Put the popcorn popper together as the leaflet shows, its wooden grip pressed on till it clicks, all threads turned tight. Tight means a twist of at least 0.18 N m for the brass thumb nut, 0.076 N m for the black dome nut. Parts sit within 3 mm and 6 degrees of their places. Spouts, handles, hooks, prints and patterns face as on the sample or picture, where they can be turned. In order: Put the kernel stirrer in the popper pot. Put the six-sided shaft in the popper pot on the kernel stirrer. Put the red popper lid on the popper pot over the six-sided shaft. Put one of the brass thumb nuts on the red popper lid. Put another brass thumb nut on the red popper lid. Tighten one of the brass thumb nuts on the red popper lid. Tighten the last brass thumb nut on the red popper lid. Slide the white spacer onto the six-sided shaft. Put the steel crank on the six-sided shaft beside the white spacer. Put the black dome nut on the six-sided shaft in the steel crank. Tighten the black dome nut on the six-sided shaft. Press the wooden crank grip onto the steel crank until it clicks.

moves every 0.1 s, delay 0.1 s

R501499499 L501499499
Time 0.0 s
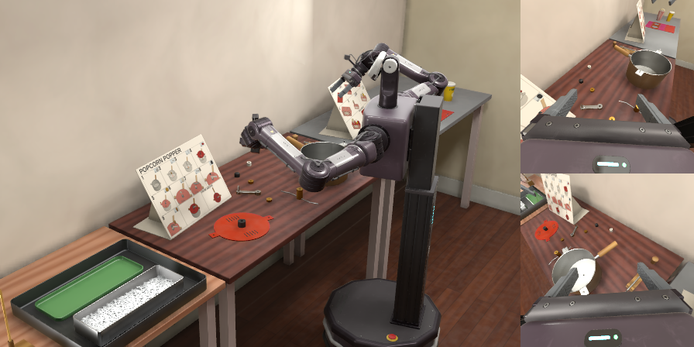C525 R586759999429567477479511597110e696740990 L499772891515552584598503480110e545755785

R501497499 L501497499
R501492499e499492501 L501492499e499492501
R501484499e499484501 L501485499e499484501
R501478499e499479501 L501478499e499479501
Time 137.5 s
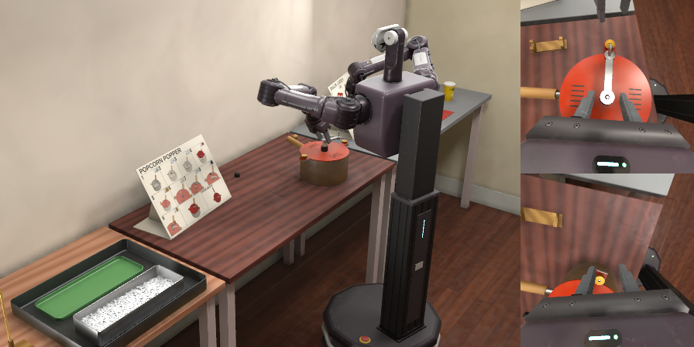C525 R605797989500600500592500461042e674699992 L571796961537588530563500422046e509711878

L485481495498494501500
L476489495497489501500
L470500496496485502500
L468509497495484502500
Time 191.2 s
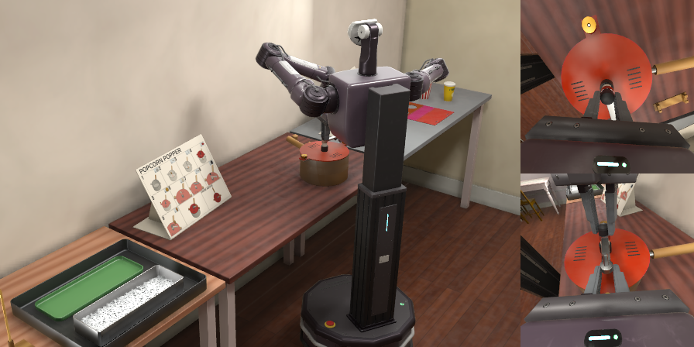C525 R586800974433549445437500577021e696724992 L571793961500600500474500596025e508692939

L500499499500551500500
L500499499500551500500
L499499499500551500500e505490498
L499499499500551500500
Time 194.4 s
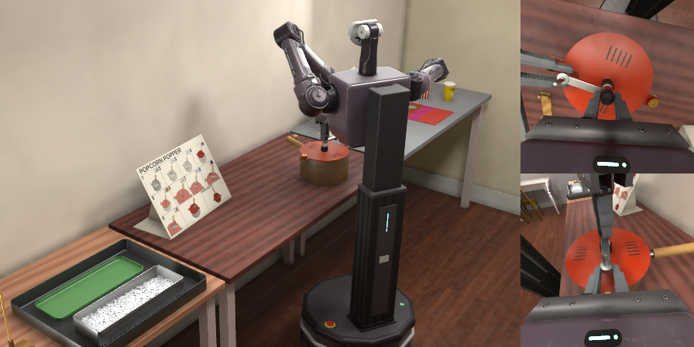C525 R586800974433549444436500577021e696724992 L571794961499600499449499414025e526670932

hold
hold
hold
L500500498500496500500
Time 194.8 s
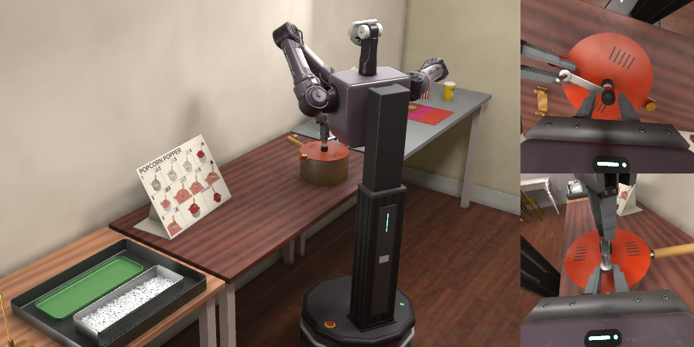C525 R586800973433549444436500577021e696724992 L571793961499600499453499412042e525670932

L500500498500480500500
L499500499500463500500
L499500499501456500500e490508503
L499500499501454500500
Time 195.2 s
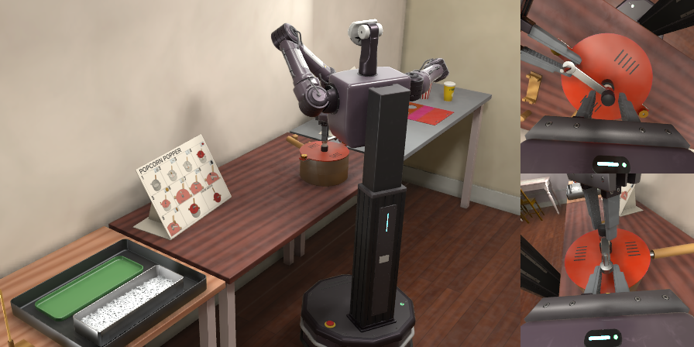C525 R586800974433549445436500577021e696724992 L571794961500600499481499402042e523672933

L500499499500454500500
L500499498500454500500
L499499498501454500500e492508503
L499500499500457500500
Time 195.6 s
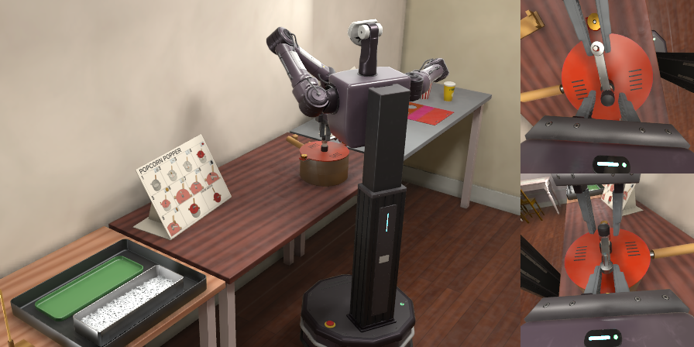C525 R586800974433549445436500577021e696724992 L571793961500600499541499409042e518676935

L500500499500474500500
L500500499500491500500
hold
hold
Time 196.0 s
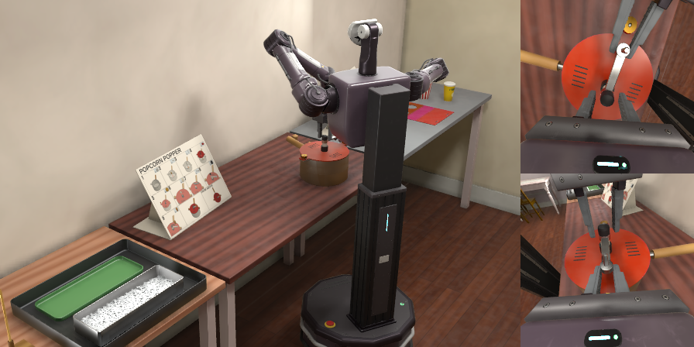C525 R586800974433549444436500577021e696724992 L571794961500600499580499440042e516678935

L499488499
L498477502501500500514
L494476516504496501500
L489482531506492501500e501493493
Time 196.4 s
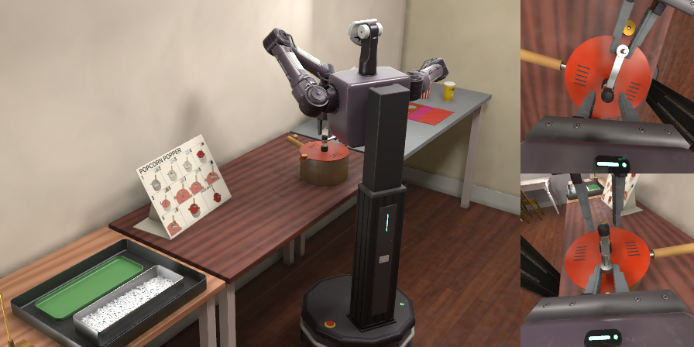C525 R586800974433549444436500577021e696724992 L571789962500600500580500440042e515676932

L486496543508489501500e503501503
L484510549510487500500e503510512
L484519550510487500500
L484522548511487500500
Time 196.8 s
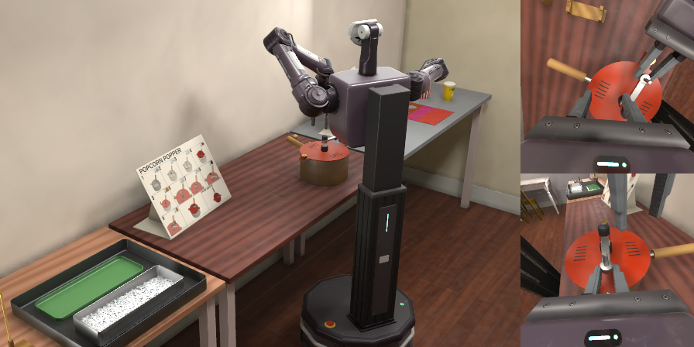C525 R586800974433549445436500577021e696724992 L565787979498599511589507454056e516676933

L484523547511487499500
L484523547511487498500
L484524547512487498500e504526519
L485524548512487498500e501531518
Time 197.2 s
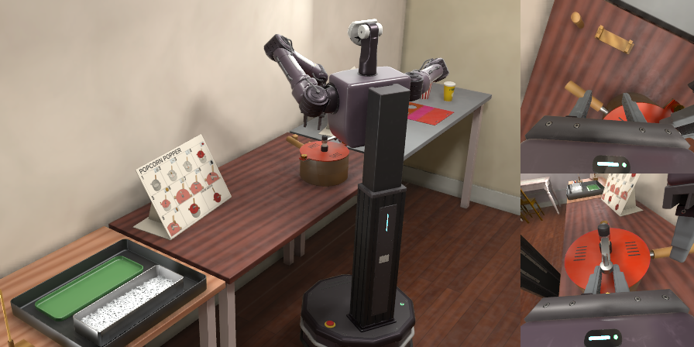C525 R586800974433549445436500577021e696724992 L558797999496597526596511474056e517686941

L485523548512488497500e492543516
L484523548511488497500e487552513
L483524547511488496500e493550512
L484524546512488496500e502542511
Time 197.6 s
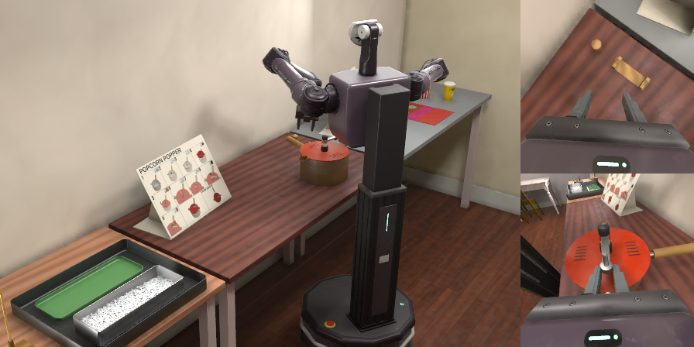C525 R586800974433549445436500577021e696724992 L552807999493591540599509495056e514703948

L486521544512489496500e509534511
L488518540510490496500
L491514530508493496500
L494509519506496497500
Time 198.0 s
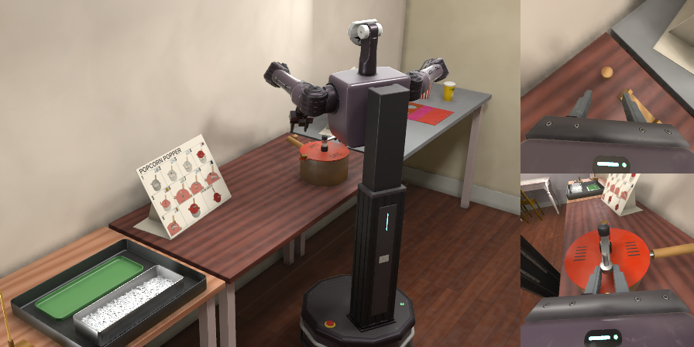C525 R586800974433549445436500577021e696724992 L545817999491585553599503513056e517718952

L496504509
L499501501501499500500
hold
hold
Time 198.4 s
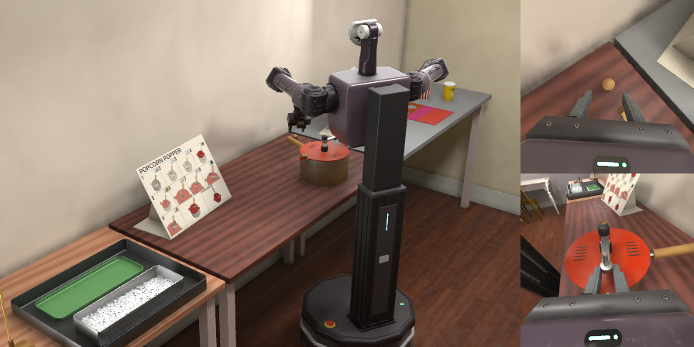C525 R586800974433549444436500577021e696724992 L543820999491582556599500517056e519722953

L500508505
L500518511e512525504
L499525514e517532504
L497525515501500500500
